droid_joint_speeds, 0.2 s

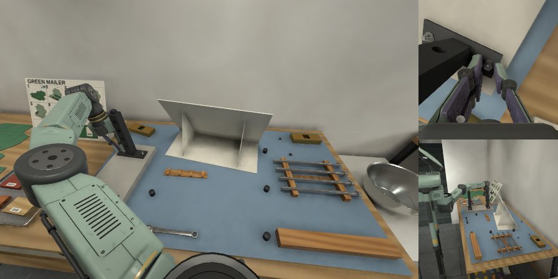R joints -63 102 104 44 62 94 6, 735 415 69, -2 -18 -98, -25 95 -17, 18. Torso joints 600. Base. Camera 240 3 557, 75 3 -66, 3 -100 0

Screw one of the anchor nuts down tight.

[0.04, 0.06, 0.18, -0.04, -0.12, -0.03, -1.92, 0.85, 0.000, 0.000, 0.000, 0.00]
